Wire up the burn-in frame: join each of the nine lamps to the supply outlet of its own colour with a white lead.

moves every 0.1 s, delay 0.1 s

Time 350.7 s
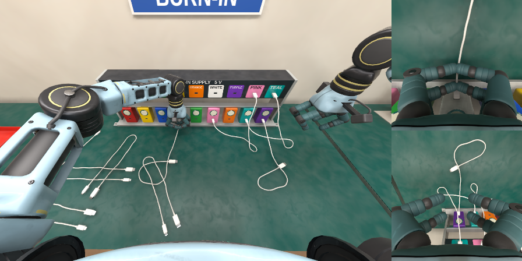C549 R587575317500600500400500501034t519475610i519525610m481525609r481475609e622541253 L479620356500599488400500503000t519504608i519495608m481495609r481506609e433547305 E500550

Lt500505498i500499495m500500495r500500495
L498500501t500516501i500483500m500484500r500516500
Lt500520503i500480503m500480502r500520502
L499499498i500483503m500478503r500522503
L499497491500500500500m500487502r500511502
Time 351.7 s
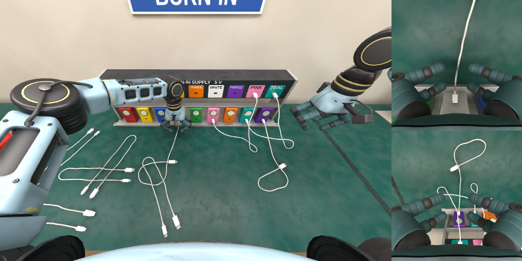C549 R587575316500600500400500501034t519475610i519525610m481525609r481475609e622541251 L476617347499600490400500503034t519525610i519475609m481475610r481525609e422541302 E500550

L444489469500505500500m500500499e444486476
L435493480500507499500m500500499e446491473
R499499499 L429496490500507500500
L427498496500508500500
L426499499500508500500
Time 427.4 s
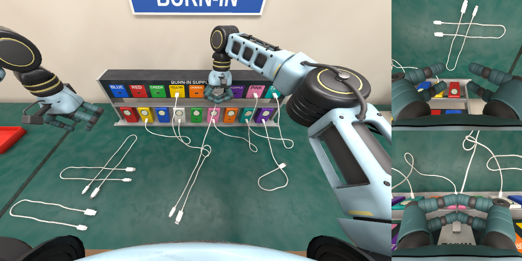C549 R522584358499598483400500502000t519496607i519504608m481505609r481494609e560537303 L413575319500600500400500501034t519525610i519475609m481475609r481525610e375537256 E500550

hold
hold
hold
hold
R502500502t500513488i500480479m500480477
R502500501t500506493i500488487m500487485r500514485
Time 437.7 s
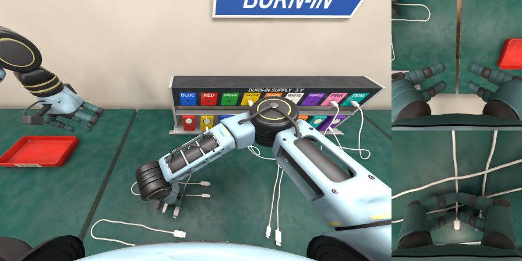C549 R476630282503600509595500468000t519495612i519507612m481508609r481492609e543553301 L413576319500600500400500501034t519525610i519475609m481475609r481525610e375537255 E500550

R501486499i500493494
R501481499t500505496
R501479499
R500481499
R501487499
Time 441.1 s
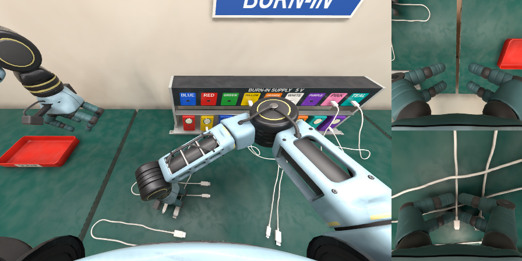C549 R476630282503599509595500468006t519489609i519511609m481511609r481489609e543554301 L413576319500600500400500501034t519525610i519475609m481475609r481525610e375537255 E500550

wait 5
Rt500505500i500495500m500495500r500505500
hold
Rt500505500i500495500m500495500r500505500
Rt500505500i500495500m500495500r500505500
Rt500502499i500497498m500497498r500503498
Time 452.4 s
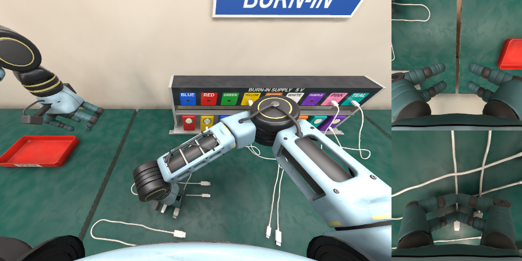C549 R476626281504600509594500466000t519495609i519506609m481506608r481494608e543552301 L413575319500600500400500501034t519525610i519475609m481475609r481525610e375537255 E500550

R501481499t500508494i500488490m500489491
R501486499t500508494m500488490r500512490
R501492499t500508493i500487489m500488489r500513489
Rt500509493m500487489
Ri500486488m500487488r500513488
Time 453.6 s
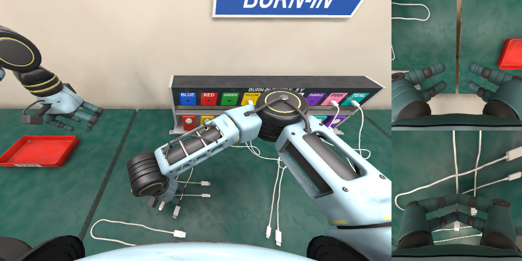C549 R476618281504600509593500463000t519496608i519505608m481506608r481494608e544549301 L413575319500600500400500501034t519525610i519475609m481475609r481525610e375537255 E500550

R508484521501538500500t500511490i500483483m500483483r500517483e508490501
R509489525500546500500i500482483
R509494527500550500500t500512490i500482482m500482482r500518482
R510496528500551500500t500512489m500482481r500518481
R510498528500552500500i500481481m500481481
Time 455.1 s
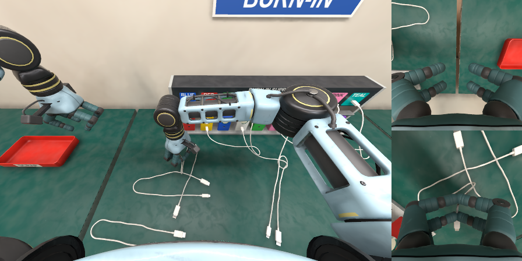C549 R487611312508599492432500427000t519496608i519505608m481506609r481495609e557547302 L413575319500600500400500501034t519525610i519475609m481475609r481525610e375537254 E500550

R511499530501551499500
R511503534501550499500e505501500
R510508539500547499500
R508514541500536500500
R506518539500524500500
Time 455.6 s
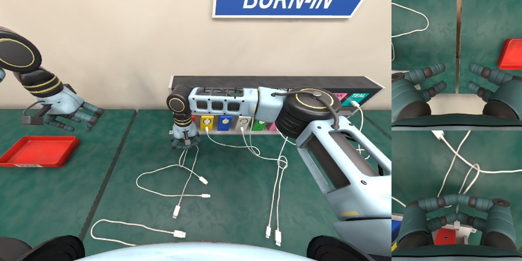C549 R491613327502599488400501490000t519496608i519505608m481506609r481495609e559549303 L413576319500600500400500501034t519525610i519475609m481475609r481525610e375537254 E500550

R504518532
R502515524
R501510514
R501506508
hold
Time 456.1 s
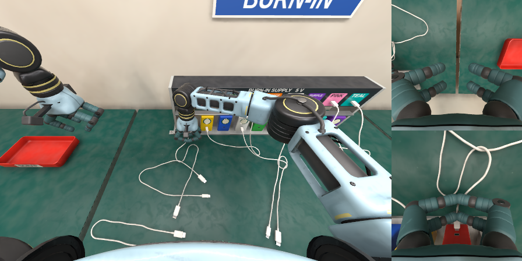C549 R492619336501599488400501501000t519496608i519505608m481506609r481495609e556553302 L413576318500600500400500501034t519525610i519475609m481475609r481525610e375537254 E500550

hold
hold
hold
R501499502
R501499505
R501500507
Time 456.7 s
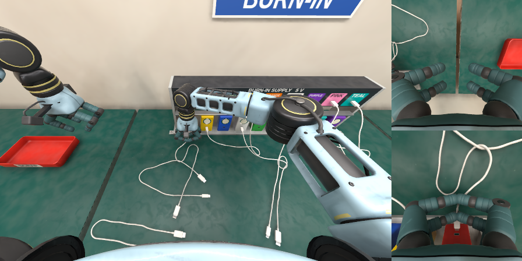C549 R492619337501599488400501501000t519496608i519505608m481506609r481495609e555553302 L413576318500600500400500501034t519525610i519475609m481475609r481525610e375537254 E500550

R501501507
R501501506
R501502505
R501501504
R501501503
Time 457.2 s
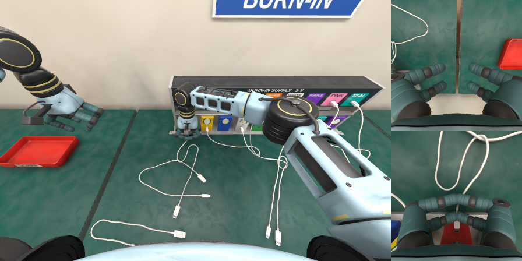C549 R492620340501599488400501501000t519496608i519505608m481506609r481495609e553554302 L413576318500600500400500501034t519525610i519475609m481475609r481525610e375537254 E500550

R501500503
R501500504
R501499505
R502499506
R502499507i500479477
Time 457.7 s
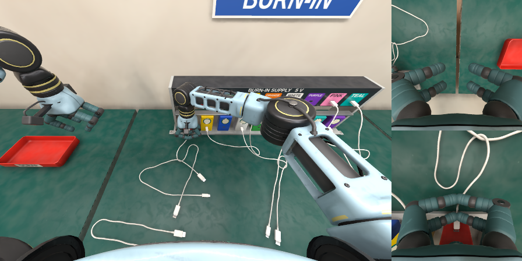C549 R492620341501599488400501501000t519496608i519505608m481505609r481495609e552554303 L413576319500600500400500501034t519525610i519475609m481475609r481525610e375537255 E500550

R501499507
R501499506
Rr500521476
hold
hold
R502499503t500511489i500482481m500482479r500518479
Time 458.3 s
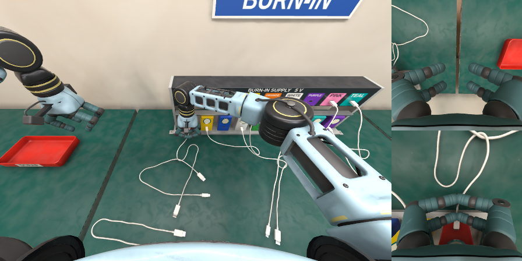C549 R491620343501599488400501501000t519496608i519505608m481505609r481495609e551555303 L413576319500600500400500501034t519525610i519475609m481475609r481525610e375537256 E500550

R502499502t500499496i500495492m500495491r500505491
R502499501t500486501i500513500m500512499r500488499
Rt500482502i500520502m500519501r500481501
R501499499t500484503m500522502r500478502
R501499496t500490502m500515502r500486502
R501497490501500500500m500506501r500495501
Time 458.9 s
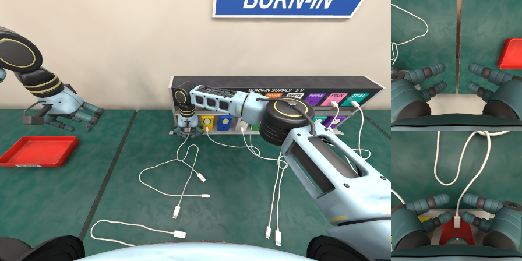C550 R492620342501599488400501501027t519478609i519522609m481523609r481477609e552554302 L413576319500600500400500501034t519525610i519475609m481475609r481525610e375537254 E500550

R501494483t500498500m500500501
R501491473501502501500e518491502
R501489464501506501500e524487501
R502487456501516500500
R503487453501527500500
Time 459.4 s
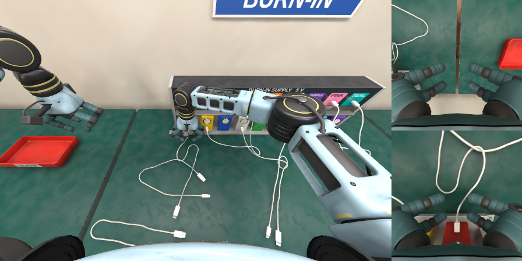C549 R491618336500599490400500503033t519475609i519525610m481525610r481475610e557551302 L413575318500600500400500501034t519525610i519475609m481475609r481525610e375537254 E500550

R504490458500538500500
R504493467500545500500
R504496476500550500500
R504498482500551500500e514493498
R504499485500551500500
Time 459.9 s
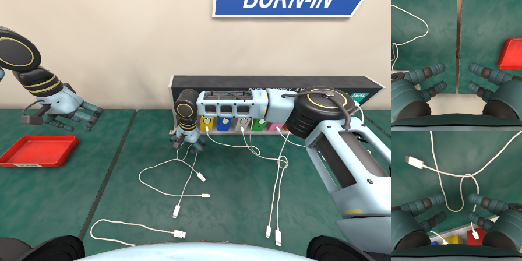C549 R492614321496600493412500548033t519475609i519525610m481525610r481475610e566548302 L413575319500600500400500501034t519525610i519475609m481475609r481525610e375537255 E500550

R504499486500551499500
R503499486500551499500
R503499487500552499500
R504499487500552499500e504495499
R504499487500552499500e503494499
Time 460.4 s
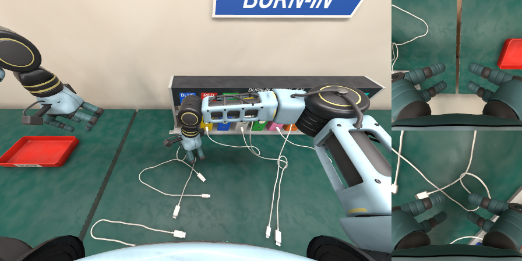C549 R493614316493600498470500595033t519475609i519525610m481525610r481475610e571545301 L413576319500600500400500501034t519525610i519475609m481475609r481525610e375537254 E500550

R504499486500551499500e502492499
R503500486500551499500e502492499
R503500486500551499500
R504502486500550499500
R505505486500545499500
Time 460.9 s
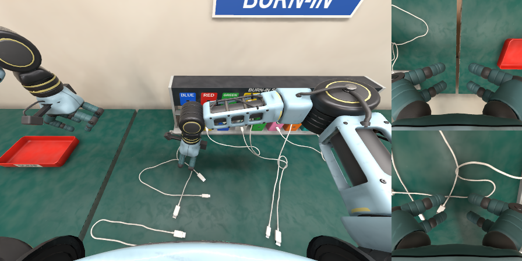C549 R494614311495600502537500593033t519475609i519525610m481525610r481475610e571543301 L413576319500600500400500501034t519525610i519475609m481475609r481525610e375537254 E500550

R507507486500538499500
R508510487500526500500
R508511489500515500500
R506510492
R505507495
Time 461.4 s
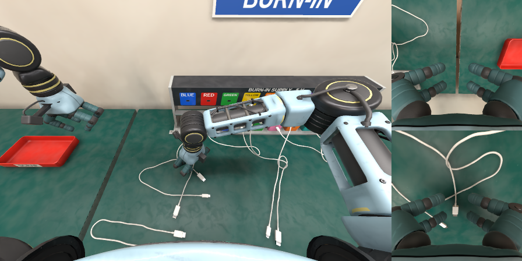C549 R496617306497600504571500570033t519475609i519525610m481525610r481475610e572544301 L413576319500600500400500501034t519525610i519475609m481475609r481525610e375537255 E500550

R503504497
hold
hold
hold
R500509499501501501500t500505499i500496499m500497499r500504499
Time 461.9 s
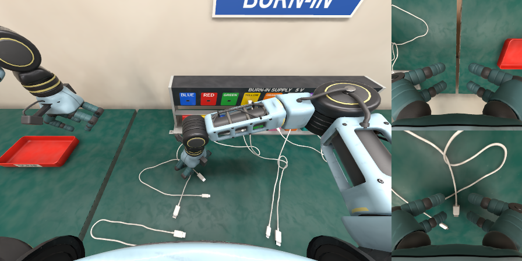C549 R497619305497600504572500569033t519475609i519525610m481525610r481475610e573544301 L413576319500600500400500501034t519525610i519475609m481475609r481525610e375537254 E500550

R500518498502501502500
R500523498503501503500t500505500i500495499m500497499r500504499e499508501
R501523498503501503500t500505501i500495500m500495500r500505500
R501519498t500504500i500496500m500495500r500505500
R501516498501500502500t500501500i500499500m500499500r500501500
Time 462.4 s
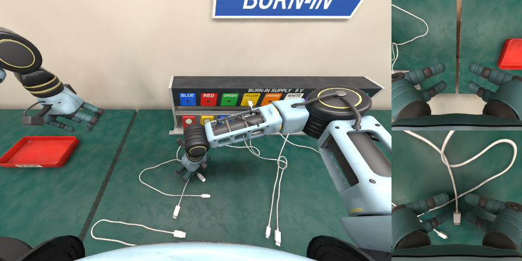C549 R497627305494600507573499568020t519482609i519518609m481520609r481481609e572548301 L413576319500600500400500501034t519525610i519475609m481475609r481525610e375537254 E500550

R501512499t500503498i500495498m500495498r500505498
R501508499t500501500i500499500m500499500r500501500
R501505500t500503499i500496498m500496498r500504498
R501502499t500499501i500501501m500499501r500500501
hold
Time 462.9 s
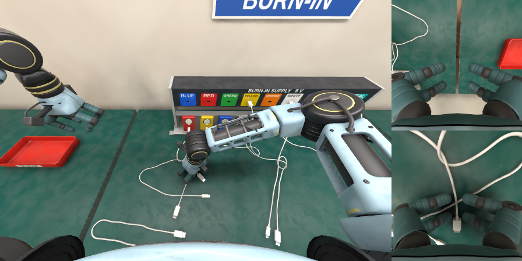C549 R497631305493600507573500568014t519485608i519515608m481517608r481484608e572550301 L413576319500600500400500501034t519525610i519475609m481475609r481525610e375537254 E500550

hold
R501499499t500505500i500496501m500496501r500504501
R501498499t500505500
R501497499t500505500i500495500m500495500r500505500
Rt500505500i500495500m500495500r500505500
Rt500505500i500495500m500495500r500505500
Rt500505500i500495500m500495500r500505500
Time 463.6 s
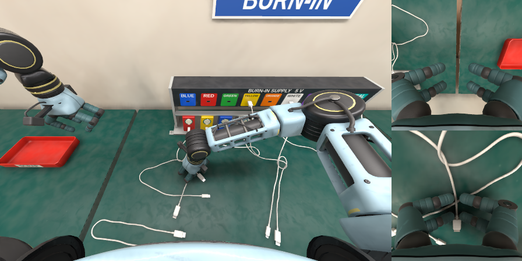C549 R497630305493600507573500568004t519490609i519511609m481511609r481490609e573549301 L413576319500600500400500501034t519525610i519475609m481475609r481525610e375537254 E500550

Rt500505500i500495500m500495500r500505500
Rt500501500i500499500m500499500r500501500
Rt500503498i500495497m500496497r500504497
Rm500496497r500504497
R501497499t500503498
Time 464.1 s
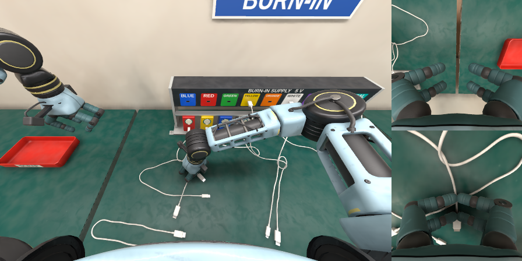C549 R497630305493600507573500568000t519494609i519507609m481506608r481494608e573549301 L413576319500600500400500501034t519525610i519475609m481475609r481525610e375537254 E500550

R501493499t500503498i500495497m500496498r500504498
R501486499t500504498i500494496m500495497r500505497
R501481499t500504497
R501479499i500493495m500494496r500506496
R500481499t500504497m500493495r500507495
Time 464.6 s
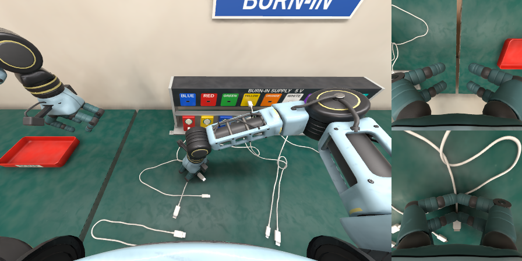C549 R497627305493600507573500568000t519495609i519506609m481506609r481494609e573548301 L413576319500600500400500501034t519525610i519475609m481475609r481525610e375537254 E500550

R501487499t500502499i500497498m500498498r500502498
Rt500500499i500498499m500499499r500501499
Ri500499498
hold
hold
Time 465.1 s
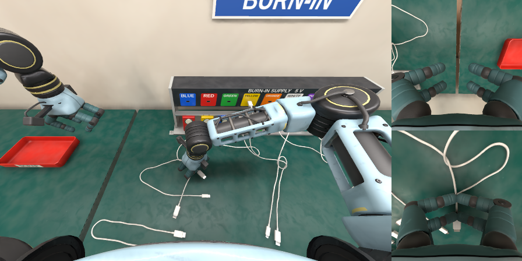C549 R497622305493600507573500568000t519494609i519507609m481506609r481494609e574546300 L413576319500600500400500501034t519525610i519475609m481475609r481525610e375537254 E500550

hold
Rm500500499r500500499
hold
hold
hold
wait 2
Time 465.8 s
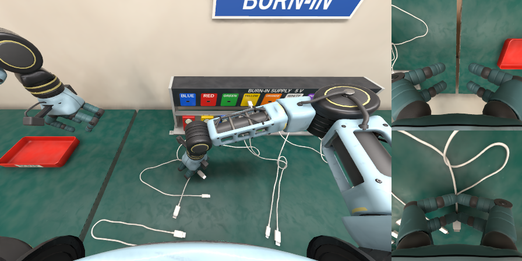C549 R497622305493600507573500568000t519494608i519507608m481506608r481494608e574546300 L413576319500600500400500501034t519525610i519475609m481475609r481525610e375537254 E500550

R500507499
R500514500m500500499r500500499
R501519499r500499499
R501519499i500499499m500501500e496508501
R501516499e496505501
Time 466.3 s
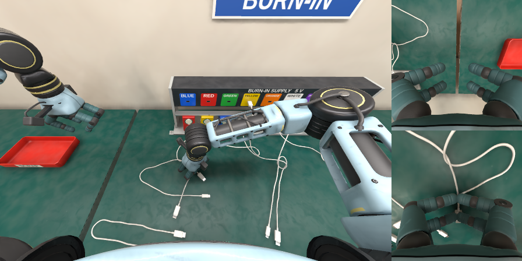C549 R497625305493600507573500568000t519494608i519507608m481507608r481493608e573548301 L413576319500600500400500501034t519525610i519475609m481475609r481525610e375537254 E500550

R501511499
R501506500m500499500r500501500
R501503499
Rm500499500
hold
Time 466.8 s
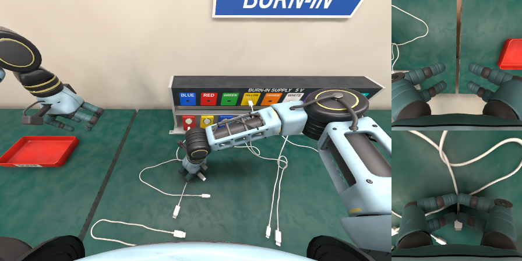C549 R497629305493600507573500568000t519494608i519507609m481507607r481493608e573548301 L413576319500600500400500501034t519525610i519475609m481475609r481525610e375537255 E500550

Rr500502500
Ri500498499
R501500499m500499501
hold
hold
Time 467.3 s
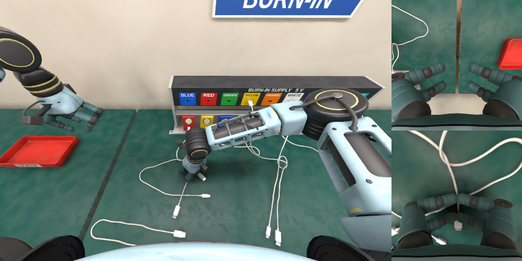C549 R497629305493600507573500568000t519494608i519507609m481507607r481493608e572548301 L413576319500600500400500501034t519525610i519475609m481475609r481525610e375537254 E500550

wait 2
Rt500497500i500502500m500503501r500498500
Rt500488501i500511501m500511502r500489501
Rt500484501i500518501m500518502r500482501
Rt500484501i500516501m500517502r500484501
hold
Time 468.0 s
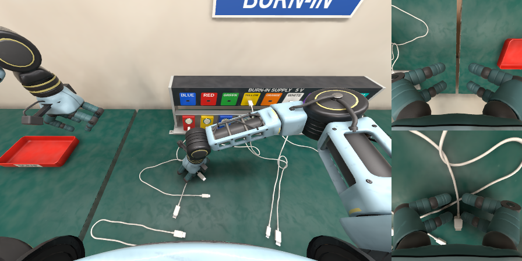C549 R497629305493600507573500568021t519481609i519519610m481518609r481482610e573548301 L413576319500600500400500501034t519525610i519475609m481475609r481525610e375537254 E500550

Rm500505500
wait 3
Ri500499500
hold
R501499499
R501494499
R501488499
R501481499501500500500
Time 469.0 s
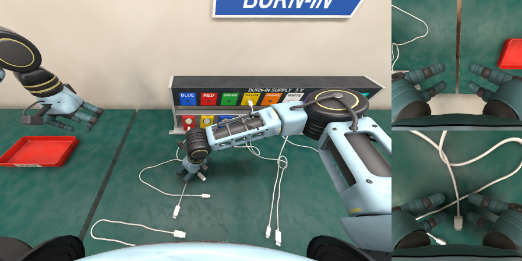C549 R497629305493600507573500568034t519475610i519525610m481525609r481475610e573548301 L413576319500600500400500501034t519525610i519475609m481475609r481525610e375537254 E500550

R501477499
R500477499
R500481499
R501487499
R501492499
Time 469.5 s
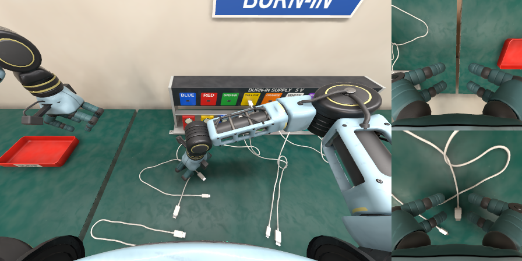C549 R497621305493599508573500568034t519475610i519525610m481525609r481475610e574545300 L413576319500600500400500501034t519525610i519475609m481475609r481525610e375537255 E500550

hold
R501498499
hold
hold
R502509500500501501500t500503499i500498499m500497499r500502499
R503518501t500504499i500497499m500495499r500504499
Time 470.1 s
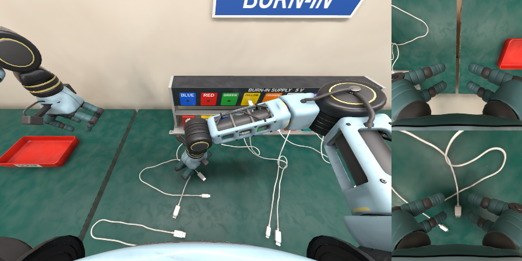C549 R497619305493599508573500568034t519475610i519525610m481525609r481475610e574544300 L413576319500600500400500501034t519525610i519475609m481475609r481525610e375537254 E500550

R503524501500502501500t500505500i500496500m500495500
R502524501t500505500i500495500m500495500r500505500e497510501
R502520500t500505500i500495500m500495500r500505500
R501516499t500501500i500499500m500499500r500501500
R501511499t500504498i500494497m500494497r500506497
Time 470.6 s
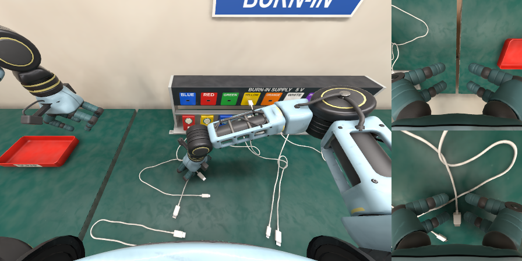C549 R497626306493599508574500567022t519481609i519519609m481519609r481480609e574547301 L413575319500600500400500501034t519525610i519475609m481475609r481525610e375537255 E500550

R501508499t500501500i500499500m500499500r500501500
Rt500503498i500494497m500495497r500505497
Rt500500501i500500501m500501501r500500501
hold
Rm500502502
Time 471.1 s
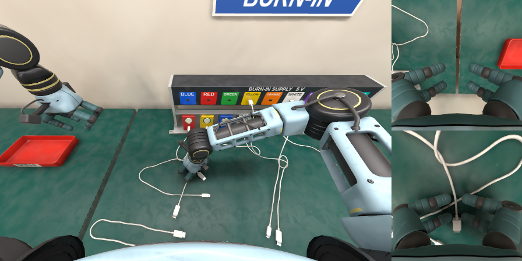C549 R497629306493599508574500567016t519484609i519516609m481516608r481484608e573548301 L413575319500600500400500501034t519525610i519475609m481475609r481525610e375537255 E500550

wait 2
Rt500505500i500495500m500496501r500504501
R501499499
Rt500505500i500495500m500496501r500504501
Rt500505500i500495500m500496500r500504500
Rt500505500i500495500m500495500r500505500
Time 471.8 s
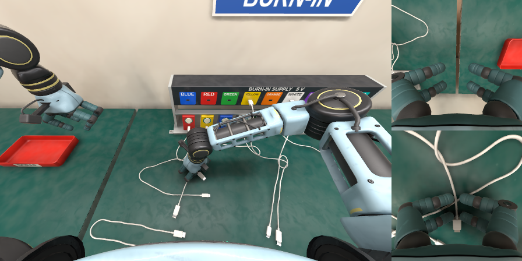C549 R497629306493599508574500567005t519490609i519511609m481512609r481488609e573548301 L413575319500600500400500501034t519525610i519475609m481475609r481525610e375537255 E500550

Rt500505500i500495500m500495500r500505500
Rt500505500i500495500m500495500r500505500
Rt500505500i500495500m500498500r500505500
Rt500505500i500495500m500501500r500499500
Rt500506499i500494499
Rt500502498i500497498m500499499r500501499
Rt500504495i500493494m500494497r500506497
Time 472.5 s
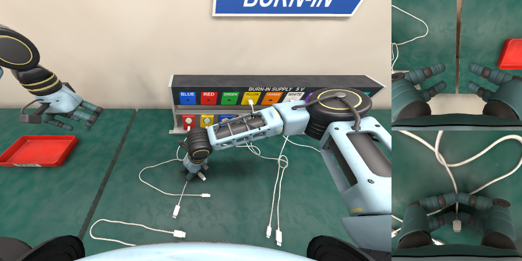C549 R497629306493599508574500567000t519495611i519507612m481509609r481492609e573548301 L413575319500600500400500501034t519525610i519475609m481475609r481525610e375537255 E500550

hold
Rt500505496
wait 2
Rt500504497i500495496m500496498
Rt500499498i500499497m500500499r500500499
Rt500495499i500504499m500503500r500496500
Rt500493499i500506499m500505500r500495500
Rr500495500
Rm500504500r500496500
Rr500497500
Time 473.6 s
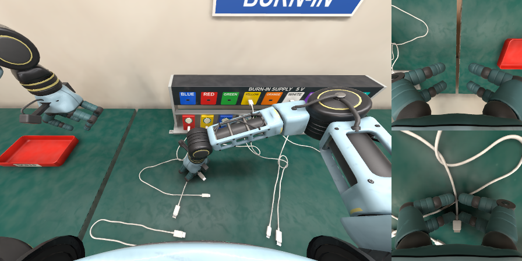C549 R497629306493599508574500567008t519488609i519512609m481512609r481488609e573548301 L413575319500600500400500501034t519525610i519475609m481475609r481525610e375537255 E500550

Rm500502500r500499500
Rm500500501
Rm500499500r500501500
hold
R500499499m500499500
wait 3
Rt500505500i500495500m500495500r500505500
hold
Rt500505500i500495500m500495500
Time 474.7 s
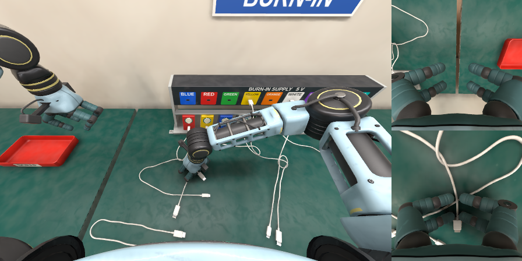C549 R497629306493599508574500567005t519490609i519511609m481510609r481490609e573548301 L413575319500600500400500501034t519525610i519475609m481475609r481525610e375537255 E500550

Rt500505500i500495500m500495500r500505500
Rt500502499i500497498m500498499r500502499
Rt500503498i500495497m500495497r500505497
hold
Rr500505497
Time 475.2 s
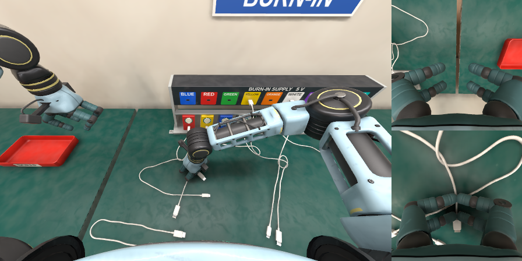C549 R497629306493599508574500567000t519494609i519506609m481507609r481493609e573548301 L413575319500600500400500501034t519525610i519475609m481475609r481525610e375537255 E500550

hold
hold
hold
hold
hold
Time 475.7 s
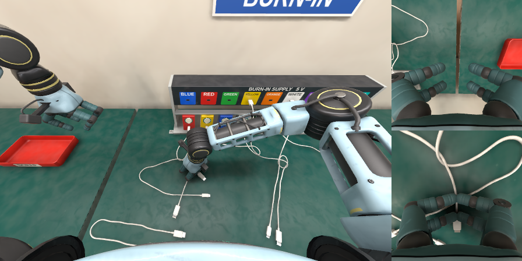C549 R497628306493599508574500567000t519494609i519506609m481506608r481494608e573548301 L413575319500600500400500501034t519525610i519475609m481475609r481525610e375537255 E500550

Rt500503498i500496497m500496498
Ri500495497m500496497r500504497
Ri500494496m500495497r500505497
Rt500504497m500494496r500505496
Ri500494495r500506496
Ri500493495m500493495
Rt500505497r500507495
Rt500505496i500492494m500492494r500508494
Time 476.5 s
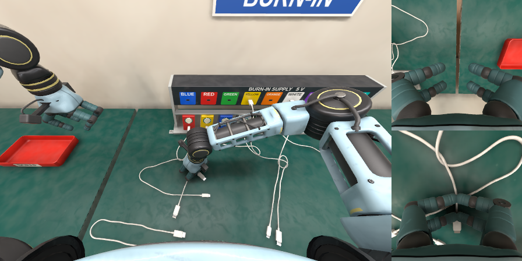C549 R497628306493599508574500567000t519495608i519506608m481506608r481494608e573548301 L413575319500600500400500501034t519525610i519475609m481475609r481525610e375537255 E500550

hold
Rt500506496i500491493m500491493r500509493
R501500500
Rt500506495i500490492m500490492r500510492
Rt500507495m500489492
Ri500489491m500489491r500511491
Rt500507494i500488490m500488490
Rt500508494r500512490
Ri500487489m500487489r500513489
hold
R501499499t500509493i500486488m500486488r500514488
R501495499
R501490499t500509492i500485487m500485487r500515487
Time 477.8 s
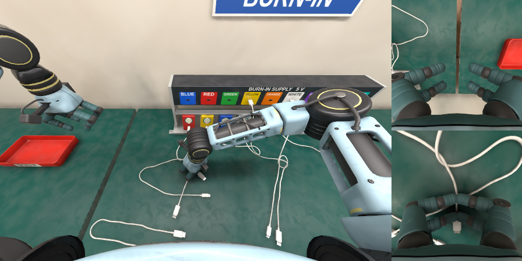C549 R497628306493599508574500567000t519495608i519505608m481505609r481494608e573548301 L413575319500600500400500501034t519525610i519475609m481475609r481525610e375537255 E500550

R501483500t500510492i500485486m500485486r500515486
R501480500r500516486
R501480499t500510491i500484485m500484485r500516485
R501484499t500511491m500484484r500517484
R501490499i500483484m500483484
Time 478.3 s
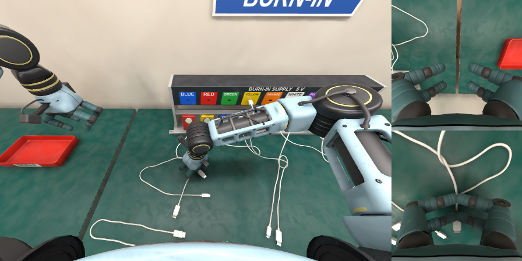C549 R497622306492599508574500567000t519495608i519505608m481505609r481494609e575545300 L413575319500600500400500501034t519525610i519475609m481475609r481525610e375537255 E500550

Rt500511490i500483483m500483483r500517483
Rm500482482r500518482
Rt500512489i500482482
R501499499m500481481r500518481
Ri500481481m500481480r500519481
R501494499501499500500t500513488i500481480r500519480
R500485500501497501500m500480479r500520479
